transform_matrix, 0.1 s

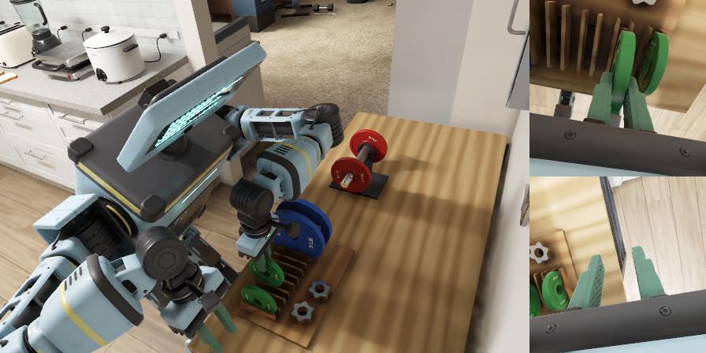R 446 -276 240, 36 0 -93, -1 -100 0, 32. L 381 -42 147, 0 0 -100, 0 -100 0, 13. Base. Camera 769 -509 884, -47 63 -62, 85 51 -13
right matrix: 0.933 -0.009 0.360 0.446 -0.008 -1.000 -0.005 -0.276 0.360 0.001 -0.933 0.240; gripper: 0.032
left matrix: 1.000 0.005 -0.003 0.381 0.005 -1.000 0.000 -0.042 -0.003 0.000 -1.000 0.147; gripper: 0.013
base: 0.000 0.000 0.000

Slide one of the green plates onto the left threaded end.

right matrix: 0.936 -0.009 0.352 0.445 -0.009 -1.000 -0.003 -0.273 0.352 0.000 -0.936 0.239
left matrix: 1.000 0.005 0.002 0.382 0.005 -1.000 -0.001 -0.040 0.002 0.002 -1.000 0.149; gripper: 0.000
